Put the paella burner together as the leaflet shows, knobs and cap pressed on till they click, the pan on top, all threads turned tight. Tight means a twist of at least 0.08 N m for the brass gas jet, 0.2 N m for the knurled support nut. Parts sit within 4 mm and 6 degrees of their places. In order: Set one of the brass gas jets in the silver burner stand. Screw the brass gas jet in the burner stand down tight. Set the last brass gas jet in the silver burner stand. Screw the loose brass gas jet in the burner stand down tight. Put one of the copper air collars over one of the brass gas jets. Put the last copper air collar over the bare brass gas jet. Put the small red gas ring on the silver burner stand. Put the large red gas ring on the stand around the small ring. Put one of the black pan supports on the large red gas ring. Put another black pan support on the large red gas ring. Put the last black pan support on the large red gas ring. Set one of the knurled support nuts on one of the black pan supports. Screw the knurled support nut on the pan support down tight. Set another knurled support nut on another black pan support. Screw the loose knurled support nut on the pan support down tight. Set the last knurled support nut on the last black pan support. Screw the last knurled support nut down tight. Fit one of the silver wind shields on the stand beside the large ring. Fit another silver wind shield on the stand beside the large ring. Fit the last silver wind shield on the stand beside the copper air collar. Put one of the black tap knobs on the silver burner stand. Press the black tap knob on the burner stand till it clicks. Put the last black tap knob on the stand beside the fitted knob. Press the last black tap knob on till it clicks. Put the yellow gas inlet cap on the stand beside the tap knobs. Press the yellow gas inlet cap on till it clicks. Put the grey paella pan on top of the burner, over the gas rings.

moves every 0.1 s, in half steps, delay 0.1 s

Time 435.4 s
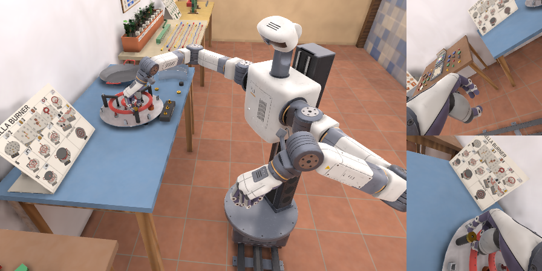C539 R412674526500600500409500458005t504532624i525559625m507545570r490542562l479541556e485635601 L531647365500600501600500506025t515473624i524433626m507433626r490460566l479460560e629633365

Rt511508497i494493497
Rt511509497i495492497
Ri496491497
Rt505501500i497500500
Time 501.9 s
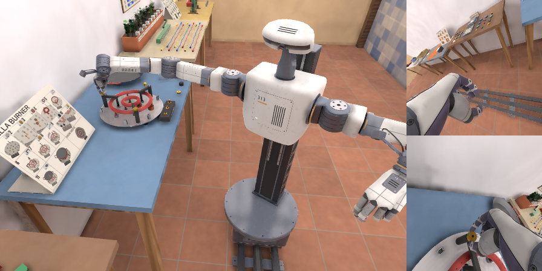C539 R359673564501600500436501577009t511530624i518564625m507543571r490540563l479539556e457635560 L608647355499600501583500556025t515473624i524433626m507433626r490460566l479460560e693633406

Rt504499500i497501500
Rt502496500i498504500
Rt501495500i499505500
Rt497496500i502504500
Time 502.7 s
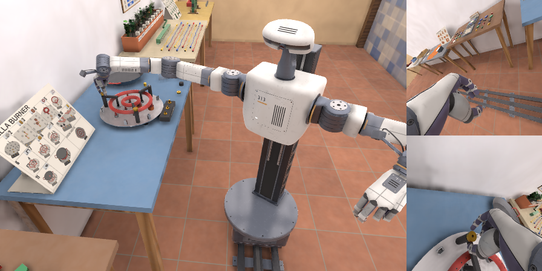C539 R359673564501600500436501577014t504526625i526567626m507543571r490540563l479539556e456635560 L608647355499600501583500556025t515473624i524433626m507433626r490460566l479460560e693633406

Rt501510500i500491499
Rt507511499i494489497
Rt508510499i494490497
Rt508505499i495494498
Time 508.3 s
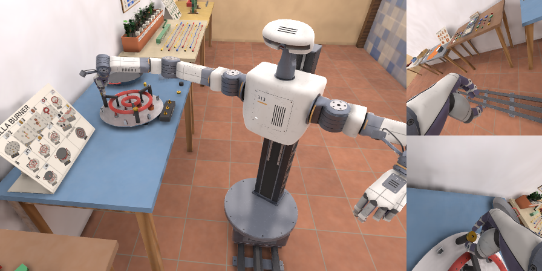C539 R359673564501600500436501577017t516524625i516569625m507543571r490540563l479539556e456635560 L608647355499600501583500556025t515473624i524433626m507433626r490460566l479460560e693633406

Rt484507500i515493500
Rt490508500i509492500
Rt499509500i501491499
Rt506511499i495490498
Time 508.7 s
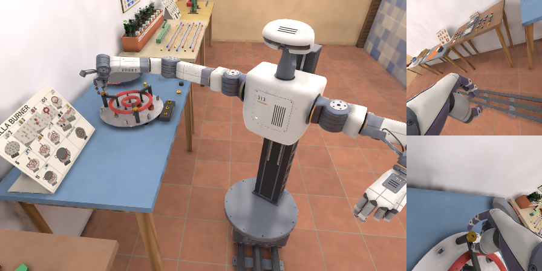C539 R359673564501600500436501577004t499533625i531560625m507543571r490540563l479539556e456635560 L608647355499600501583500556025t515473624i524433626m507433626r490460566l479460560e693633406

Rt509511499i494490498
Rt508506499i495494498
Rt509505499i496495498
Rt509505499i495495498
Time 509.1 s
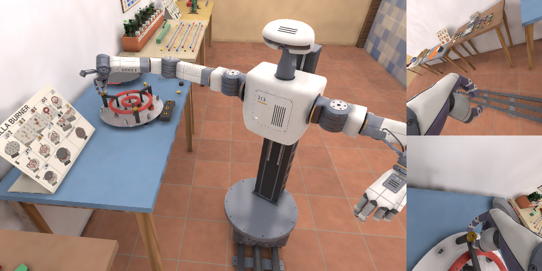C539 R359673564501600500436501577001t502535624i527558625m507543571r490540563l479539556e456635560 L608647355499600501583500556025t515473624i524433626m507433626r490460566l479460560e693633406

Rt510505499i494496498
Rt511506498i493495497
Rt512506498i493494497
Rt512508497i494493497
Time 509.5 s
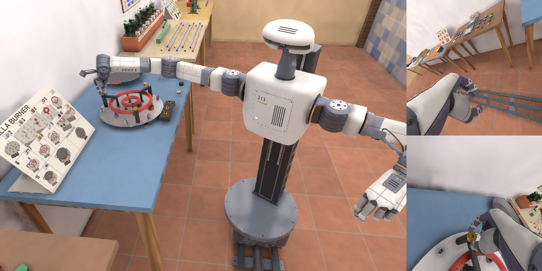C539 R359673564501600500436501577007t507531625i522562625m507543571r490540563l479539556e456635560 L608647355499600501583500556025t515473624i524433626m507433626r490460566l479460560e693633406

Rt511509497
Ri498492498
Rt503498500i498503500
Rt502495500i499506500
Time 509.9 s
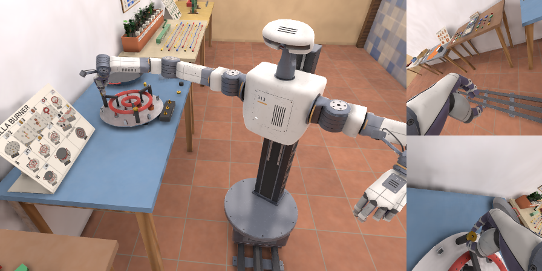C539 R359673564501600500436501577010t516529624i515564625m507543571r490540563l479539556e456635560 L608647355499600501583500556025t515473624i524433626m507433626r490460566l479460560e693633406

Rt500495500
Rt494497500i505503500
Rt487502500i511498500
Rt483506500i515494500
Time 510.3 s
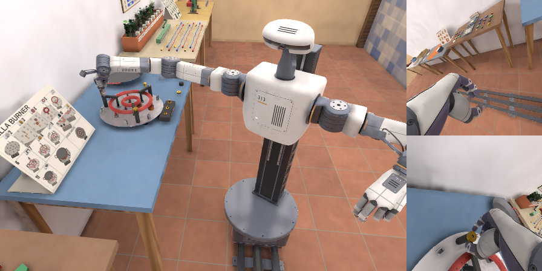C539 R359673564501600500436501577017t511525625i520569625m507543571r490540563l479539556e456635560 L608647355499600501583500556025t515473624i524433626m507433626r490460566l479460560e693633406

Rt487509500i512492500
Rt496509500i505492500
Rt504510499i497491498
Rt508510499i493489498
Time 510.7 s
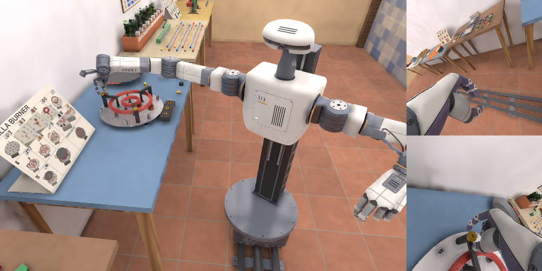C539 R359673564501600500436501577002t500535625i530559625m507543571r490540563l479539556e456635560 L608647355499600501583500556025t515473624i524433626m507433626r490460566l479460560e693633406

Rt509506500i495493498
Ri496494498
Rt509505499i496495497
Rt510505498i495495497
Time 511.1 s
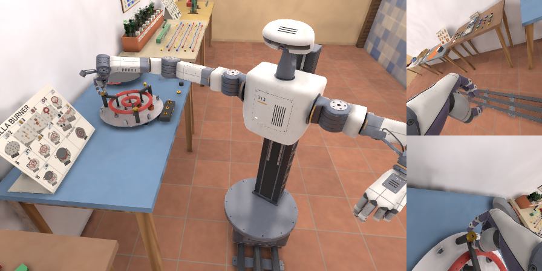C539 R359673564501600500436501577002t502534625i527559625m507543571r490540563l479539556e456635560 L608647355499600501583500556025t515473624i524433626m507433626r490460566l479460560e693633406

Rt511505498i494495498
Rt512506498i493495498
Rt512507498i493494498
Rt511509497i494493497
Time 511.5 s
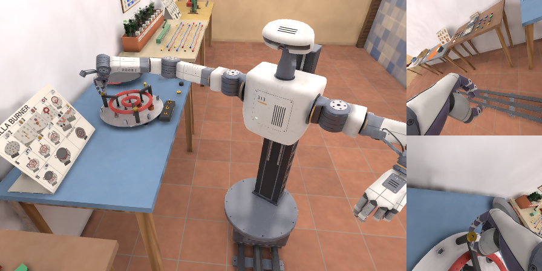C539 R359673564501600500436501577008t509530625i521563625m507543571r490540563l479539556e456635560 L608647355499600501583500556025t515473624i524433626m507433626r490460566l479460560e693633406

Rt509510497
Rt504499500i498502500
Rt502496500i499504500
Rt501495500i499505500
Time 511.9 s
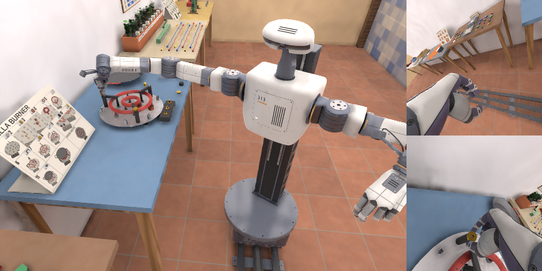C539 R359673564501600500436501577012t516528625i515566625m507543571r490540563l479539556e456635560 L608647355499600501583500556025t515473624i524433626m507433626r490460566l479460560e693633406

Rt497496500i502504500
Rt490500500i509501500
Rt484505500i514496500
Rt484508500i514493500
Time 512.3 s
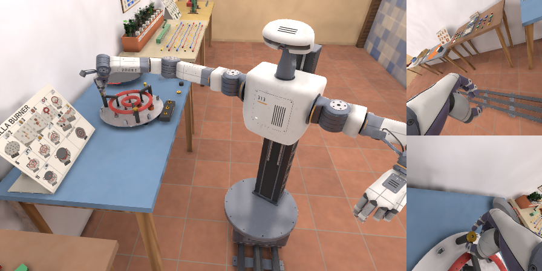C539 R359673564501600500436501577015t507526625i524568625m507543571r490540563l479539556e456635560 L608647355499600501583500556025t515473624i524433626m507433626r490460566l479460560e693633406

Rt492508500i508492500
Rt501510499i500491499
Rt508511499i495489498
Rt508510499i494490498
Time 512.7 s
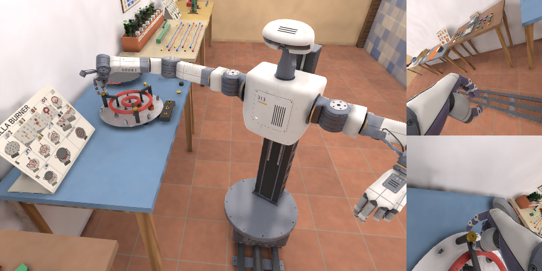C539 R359673564501600500436501577001t500535625i530559625m507543571r490540563l479539556e456635560 L608647355499600501583500556025t515473624i524433626m507433626r490460566l479460560e693633406

Rt508505499i495494498
Rt509505499i495495498
R500502500t510505499i495495497
Rt511505498i494495497
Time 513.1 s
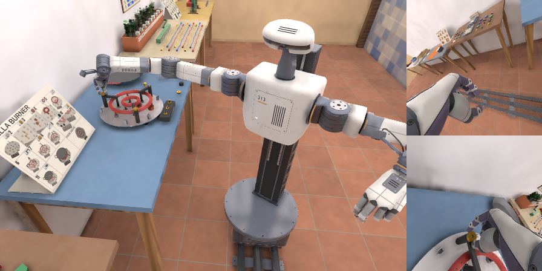C539 R359673564501600500436501577003t503533624i526559625m507543571r490540563l479539556e457635560 L608647355499600501583500556025t515473624i524433626m507433626r490460566l479460560e693633406

Rt512506498i494495497
Rt512506498i493494498
Rt511508498i494493498
Rt510509498
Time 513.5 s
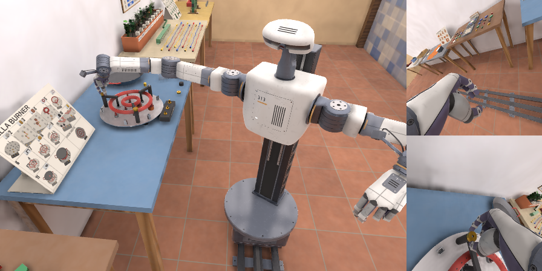C539 R359673564501600500436501577009t512530625i518564625m507543571r490540563l479539556e457635560 L608647355499600501583500556025t515473624i524433626m507433626r490460566l479460560e693633406

hold
Rt503497500i498503500
Rt502495500i498506500
Rt499495500i499505500
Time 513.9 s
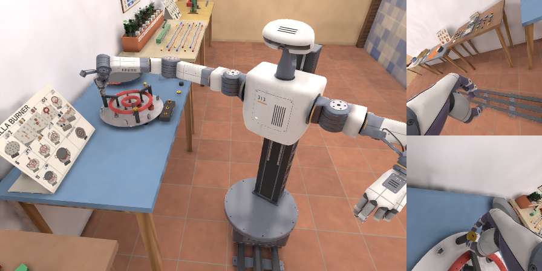C539 R359673564501600500436501577012t516528625i516566626m507543571r490540563l479539556e457635560 L608647355499600501583500556025t515473624i524433626m507433626r490460566l479460560e693633406

Rt493497500i506502500
Rt486502500i513497500
Rt483507500i515493500
Rt488509499i510492499
